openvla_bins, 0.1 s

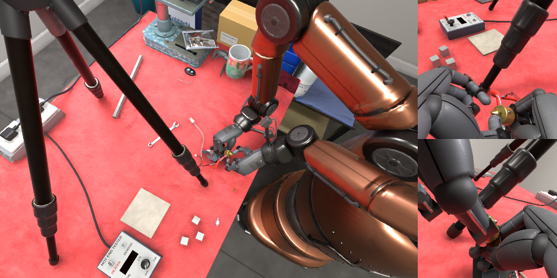R 39 62 690, -17 87 46, -93 2 -37, 0, tips 12 45 100, 18 33 102, 4 28 97, -8 37 47. L 63 52 648, -52 -17 83, 60 -77 22, 8, tips 14 -24 91, 15 -54 92, 5 -37 62, -8 -34 55. Camera 1466, 6 -41 -91

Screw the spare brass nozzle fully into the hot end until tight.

128 128 128 128 128 128 0 128 128 128 128 128 128 128 128 128 128 128 128 129 127 128 144 132 101 19 128 128 128 128 128 128 128 128 128 128 128 128
